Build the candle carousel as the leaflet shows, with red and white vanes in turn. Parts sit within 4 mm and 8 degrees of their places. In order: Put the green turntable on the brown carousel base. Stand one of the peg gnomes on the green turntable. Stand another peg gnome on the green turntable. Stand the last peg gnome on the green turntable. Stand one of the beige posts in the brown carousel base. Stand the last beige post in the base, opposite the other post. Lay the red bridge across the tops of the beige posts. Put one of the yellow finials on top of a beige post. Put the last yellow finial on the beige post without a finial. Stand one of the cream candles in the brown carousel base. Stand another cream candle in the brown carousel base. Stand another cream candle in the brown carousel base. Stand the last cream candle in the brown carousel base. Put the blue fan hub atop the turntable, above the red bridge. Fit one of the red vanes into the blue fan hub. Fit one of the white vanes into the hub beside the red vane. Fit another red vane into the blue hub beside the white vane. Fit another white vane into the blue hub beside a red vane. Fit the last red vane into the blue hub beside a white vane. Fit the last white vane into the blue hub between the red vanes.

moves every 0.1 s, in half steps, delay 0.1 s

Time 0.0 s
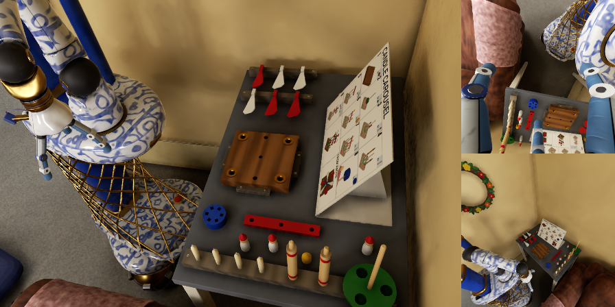C549 R389660398501600500553500585142t500418647i571541647m429541647e363577473

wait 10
R500494500
R500480500e500482500
R500464500e500464500
R500452500e500454500
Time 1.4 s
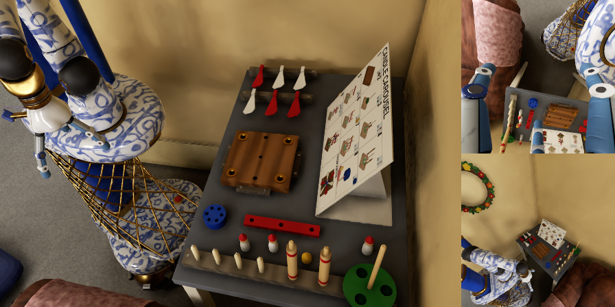C549 R389657398501600500553500585142t500418647i571541647m429541647e363576473

R500448500e498456502
R500450500e500456500
R500456500e500456500
R500468500e502458498
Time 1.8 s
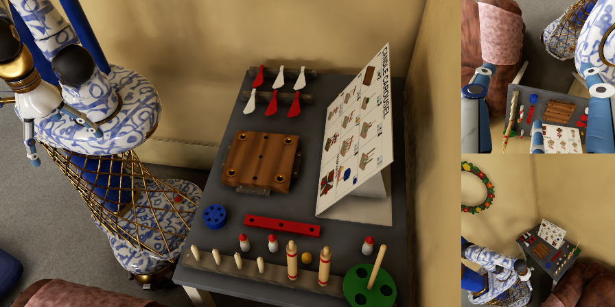C549 R389646398501600500553500585142t500418647i571541647m429541647e362566473

R500482500e502468496
hold
hold
hold
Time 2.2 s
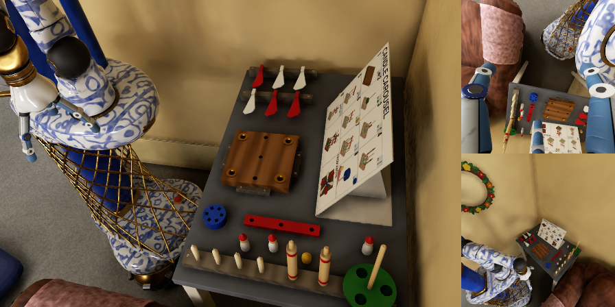C549 R389643398501600500553500585142t500418647i571541647m429541647e363560472

hold
hold
B503500500
B508499500
B515498500
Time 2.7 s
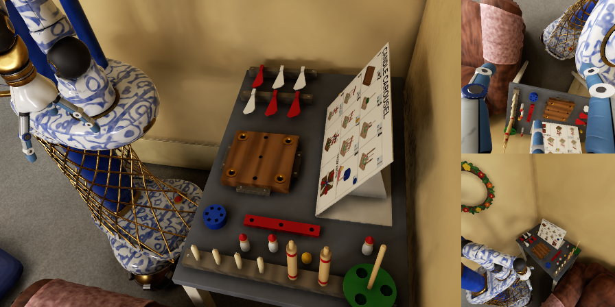C549 R389643398501600500553500585142t500418647i571541647m429541647e363560472

B522496500
B529495500
B535495500
B539494500
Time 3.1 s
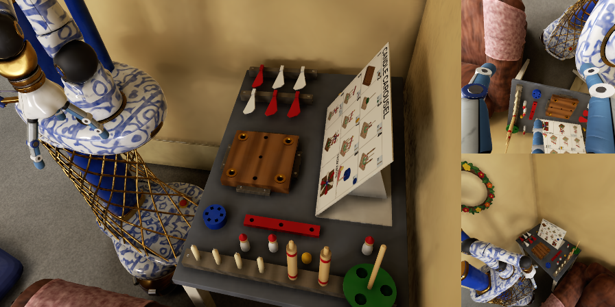C549 R397643391501600500553500585142t500418647i571541647m429541647e369560467

B543493500
B546493500
B548493500
B549493500
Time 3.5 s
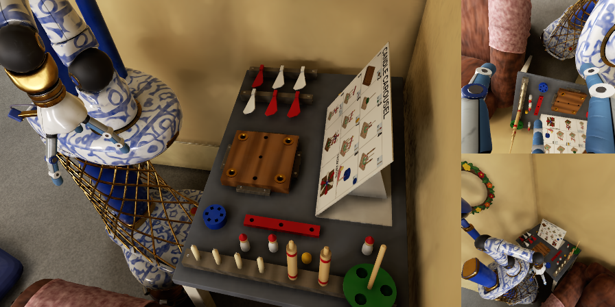C549 R411643379501600500553500585142t500418647i571541647m429541647e383560455

B549493500
B549493500
B546493500
B544493500
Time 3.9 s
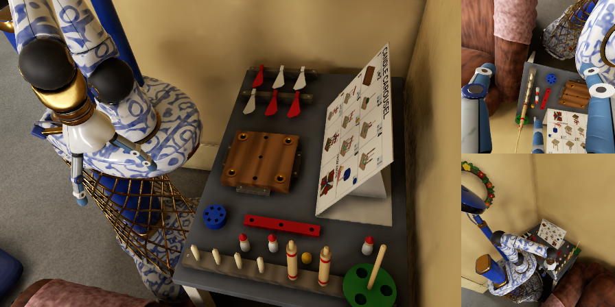C549 R427643365501600500553500585142t500418647i571541647m429541647e399560442

B540494500
B535495500
B529495500
B522496500
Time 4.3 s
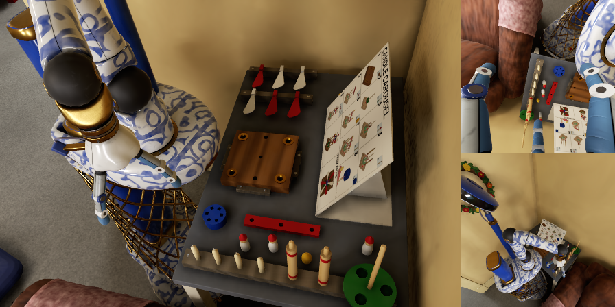C549 R439643355501600500553500585142t500418647i571541647m429541647e412560430

B516498500
B509499500
hold
hold
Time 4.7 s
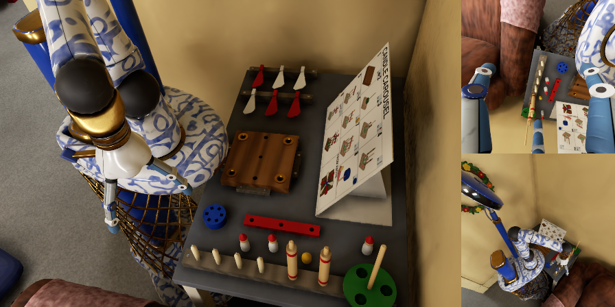C549 R444643351501600500553500585142t500418647i571541647m429541647e418560426

hold
hold
hold
hold
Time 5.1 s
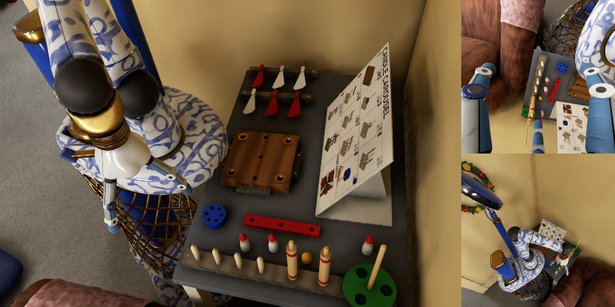C549 R444643351501600500553500585142t500418647i571541647m429541647e417560426

Rt500502500i498499500m502499500
Rt500508500i493496500m507496500
Rt500512500i490494500m510494500
Rt500511500i491495500m509495500
Rt500508500i491495500m509495500
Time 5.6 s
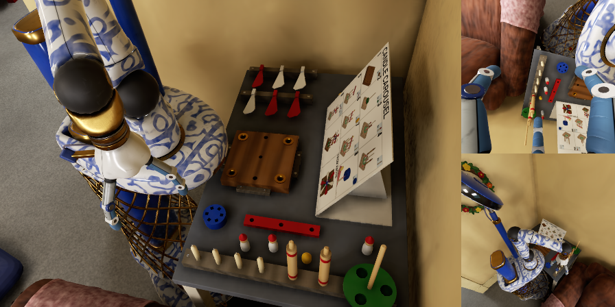C549 R443643351501600500553500585128t500428647i562536647m438536647e417560426

Rt500506500i491495500m509495500
Rt500505500i491495500m509495500
Rt500505500i491495500m509495500
Rt500507500i491495500m509495500
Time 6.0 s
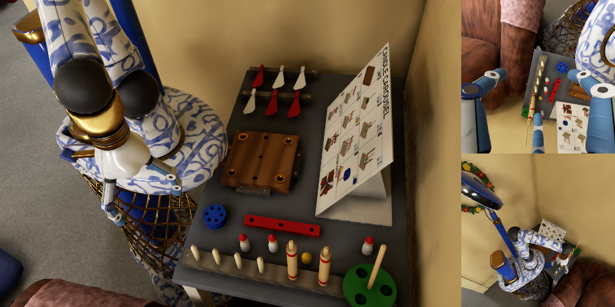C549 R444643351501600500553500585107t500436647i552530647m448530647e417560426

Rt500507500i491495500m509495500
R502498498t500508500i490494500m510494500
R509494489498500502500t500508500i490494500m510494500
R522484474497500506500t500508500i490494500m510494500
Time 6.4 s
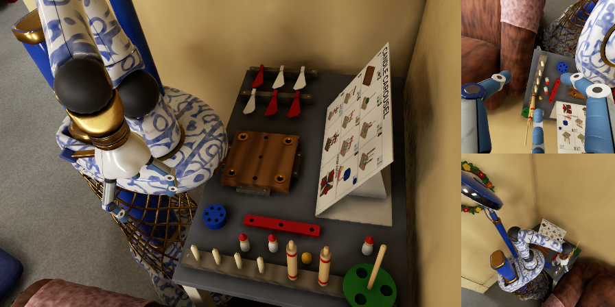C549 R444643351501600500553500585085t500445647i542524647m458524647e418560425

R542476457495500508500t500508500i490494500m511494500
R563470443493502509500t500509500i489494500m511494500
R586466433491502509500t500512500i495497500m505497500
R611470427489498509500t500512499i495497499m505497499
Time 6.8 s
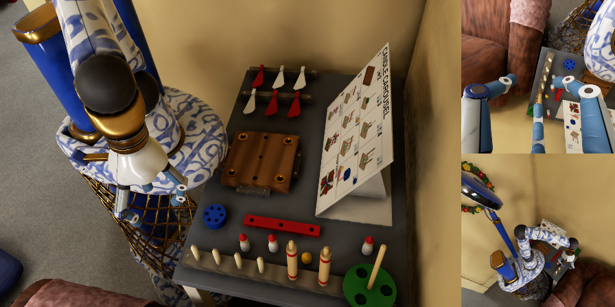C549 R454637341495600496553506584060t500455647i530517647m471517647e426560419

R635478427489496509500t500513499
R656488435491496507500t500504499i492496498m508495498e601532426
R673504446492496503500t500511497i481489493m518489493e603544422
R682520461494496499500t500503500i500500501m500500501e605558425
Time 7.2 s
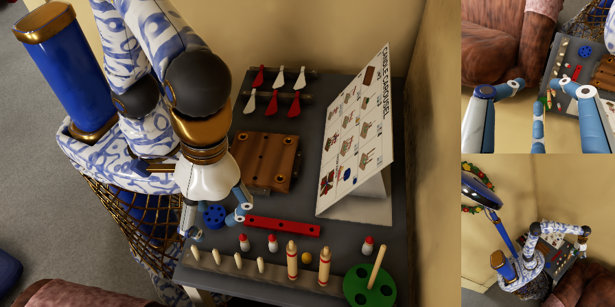C549 R483633327488599490551515585043t500467646i524514646m476514646e446564404

R685536478498494496500t500510498i492495497m507496497e604568433
R681550493501494492500t500498501i510505503m490506503e598578436
R666558506505496490500t500497502i507504502e587584445
R645562516507498489500t500495502e578586454
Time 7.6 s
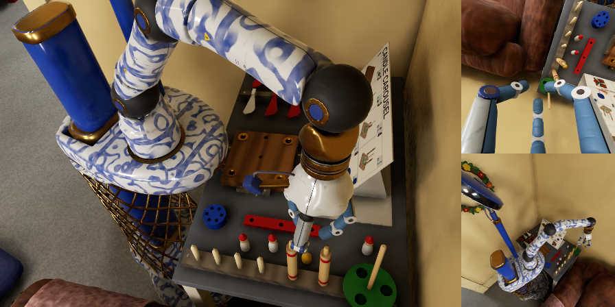C549 R520641323490599490548514587033t500473645i520511645m480512645e468578389

R627564523509500489500t500498501e565584463
R600558525509502489500e551576472
R578550523509502489500e540566477
R559540519507502491500e531550485
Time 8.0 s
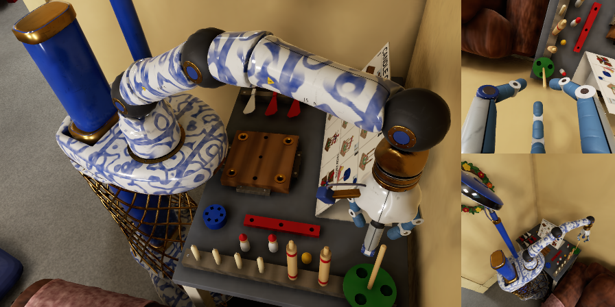C549 R545654327496600496549505587044t500470647i526515647m474515646e482596381

R539528513506502495500e517538489
R521514510
hold
R502500500500500498500
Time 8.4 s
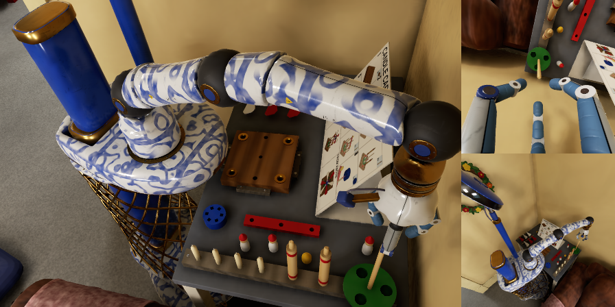C549 R552659330499600500550500587044t500470647i526515647m474515646e487605378

hold
hold
R498514500
R498528500
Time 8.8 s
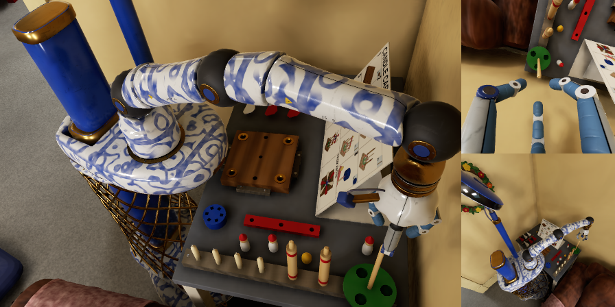C549 R552659330500600500550500587044t500470647i526515647m474515646e487605378

R498544500
R500550500
R500536502
hold
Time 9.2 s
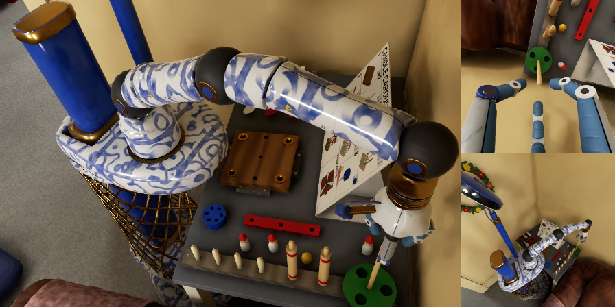C549 R552669330500600500550500587044t500470647i526515647m474515646e487604378

hold
hold
hold
R496518500t500503500i497498500m502499501
R494538501t500505500i495497500m503498501
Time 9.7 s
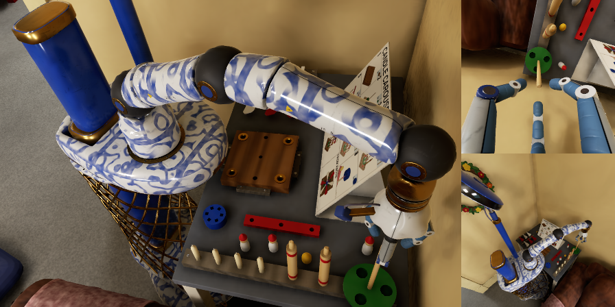C549 R552669330500600500550500587044t500470647i526515647m474515646e486604378

R494556503t500505500m504498500
R496562504t500505500i495497500m505497500
R498556502t500505500i495497500m505497500
R500542500t500505500i495497500m505497500
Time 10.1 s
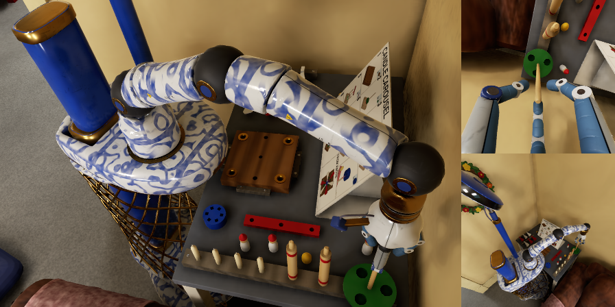C549 R551680331500600500550500587034t500475647i521512647m477513647e486604378

R500524500t500505500i495497500m505497500
Rt500505500i495497500m505497500
Rt500505500i495497500m505497500
Rt500505500i495497500m505497500
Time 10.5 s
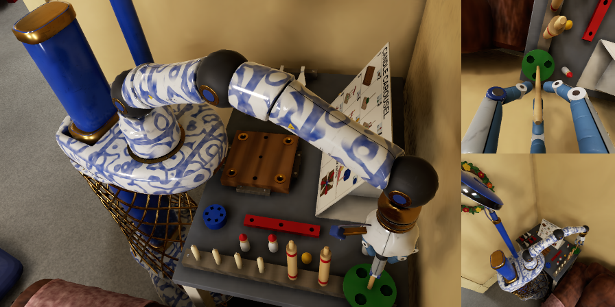C549 R551686331500600500550500587021t500482647i516509647m483510647e487605378

Rt500505500i495497500m505497500
Rt500505500i495497500m505497500
Rt500505500i495497500m505497500
Rt500505500m506497500
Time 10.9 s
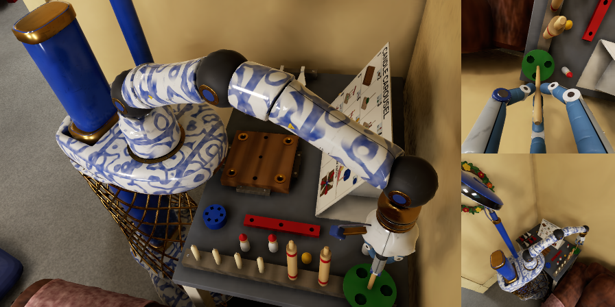C549 R551685331500600500550500587009t500487647i510506647m489506647e487605378

Rt500504498i494497497m506497497
R500498500t500510494i485491490m514492491
R500492500t500516490i478487484m520488484
R500480500t500513492i482490487m516490488
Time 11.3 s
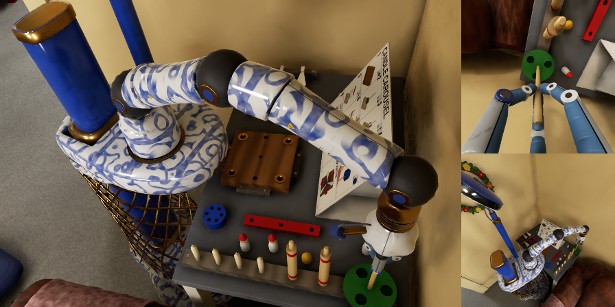C549 R551685331500600500550500587005t500489647i509505648m491505648e487605378

R498470500i483491488m516491489
R498466500
R500474500t500513493i483490488m517491489
Rt500515492i480489486m519490487
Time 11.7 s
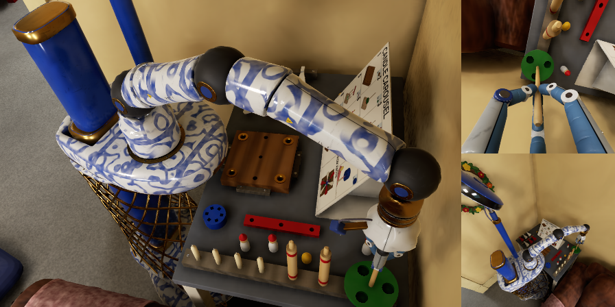C549 R551680331500600500550500587004t500490646i508505647m491505647e486604378

Rt500516491i478487484m521488485
Rt500517490i477487483m522488484
R498496504
R494482522
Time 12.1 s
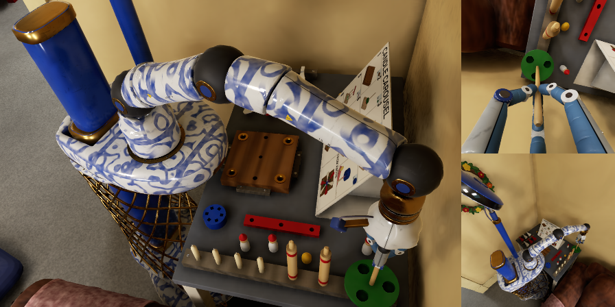C549 R551679331500600500550500587004t500490646i508505647m491505646e486604378

R488464545
R480448567
R473442580
R464448587
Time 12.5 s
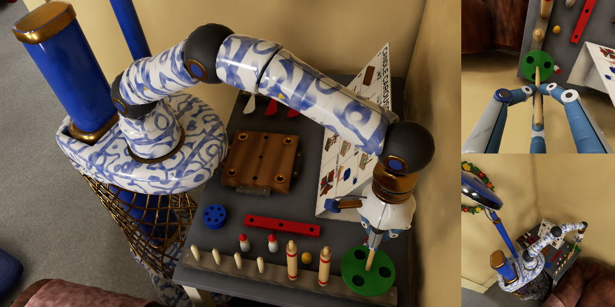C549 R549673339500600500550500587004t500490646i508505647m491505646e482594384

R454460590
R444472592
R436484589
R432494589
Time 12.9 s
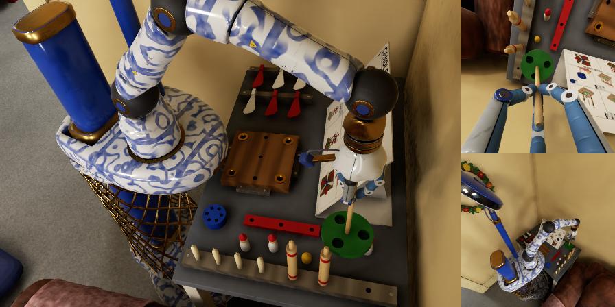C549 R540664358501600499550500587004t500490646i508505647m491505646e472577396

R430498588
R432502587
R432506587502498500500
R432508589
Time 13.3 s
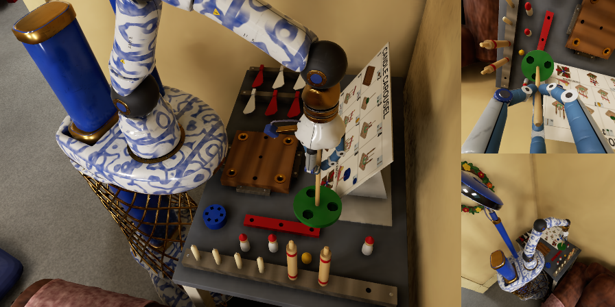C549 R526664376501600499550500587004t500490646i508505647m491505646e458567407

R434508589
R438510589
R442514591
R448514594
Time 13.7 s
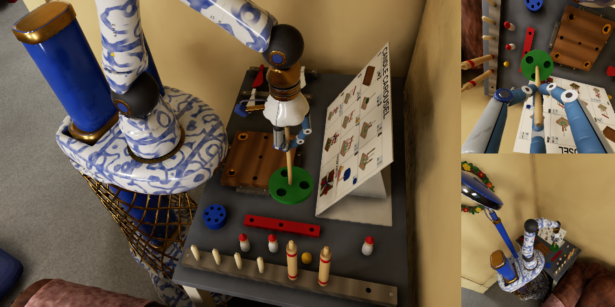C549 R512666395501600500549500587004t500490646i508505647m491505646e445561416

R452516596
R457518599
R463520599
R472524598504498500500
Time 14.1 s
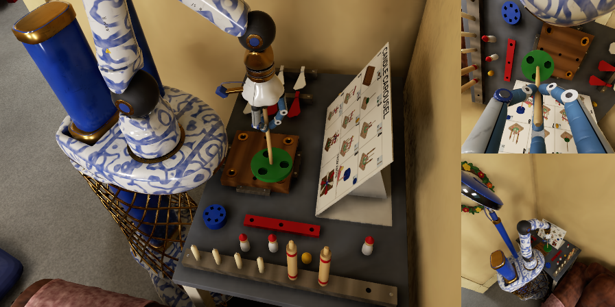C549 R501670415501600499550500587004t500490646i508505647m491505646e435560423

R478528592
R486530565
R493528536
R499518514
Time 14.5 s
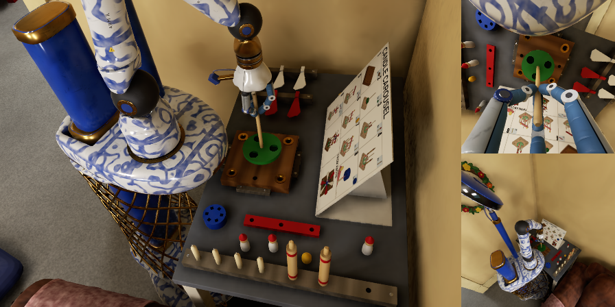C549 R496675433501600500549499587004t500490646i508505647m491505646e435560425

hold
hold
hold
hold
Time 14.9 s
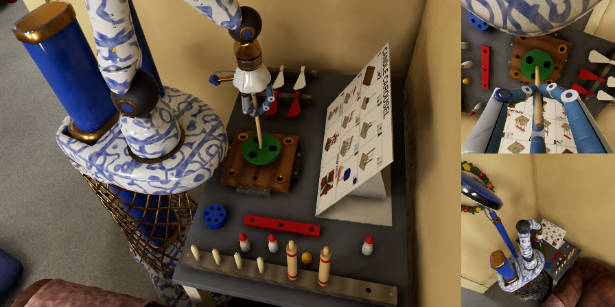C549 R496678434501600501549499587004t500490646i508505647m491505646e437560425

hold
hold
hold
hold
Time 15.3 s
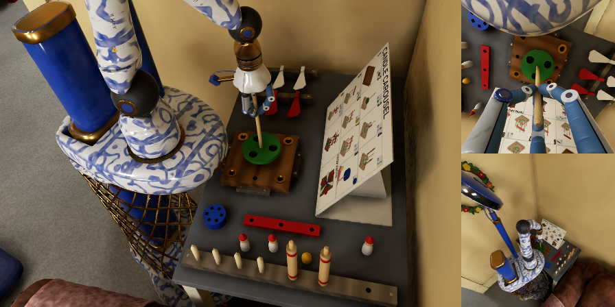C549 R496678434501600501549498587004t500490646i508505647m491505646e437560425

hold
hold
R498500500
R496504500i478486483
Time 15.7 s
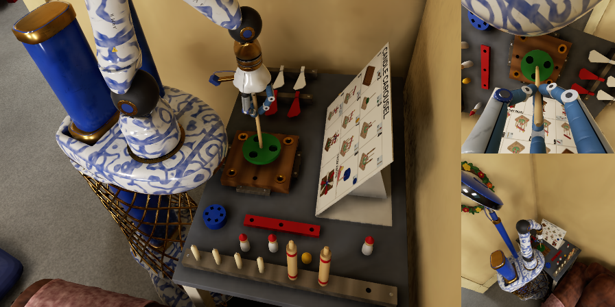C549 R496678434501600501549498587004t500490646i508505647m491505646e437560425

R494508501
R492508501
R494508499
R496510500
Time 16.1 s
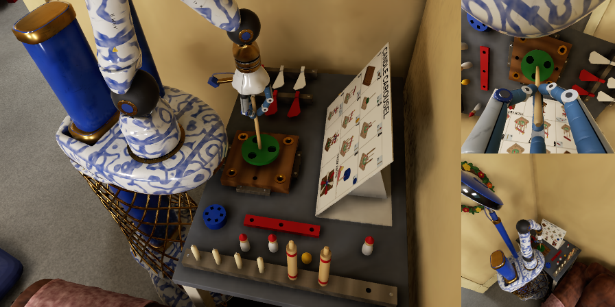C549 R495679435501600501549499587004t500490646i508504647m491505646e437560425

R498512500
R500510500
R500510500
R500510500
